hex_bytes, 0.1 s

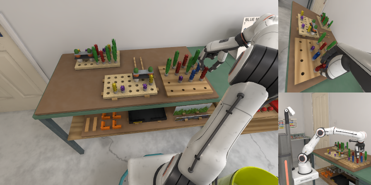R 401 489 612, 0 100 0, -83 0 56, 19, tips 21 45 177, 34 86 178, 9 86 178, -14 57 94, -30 56 84. Base. Camera 629, 0 76 65, 100 0 0

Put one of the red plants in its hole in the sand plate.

8028027F4800800800FAD8068178018008008008007F47FC8008007EC8048007E6800800800
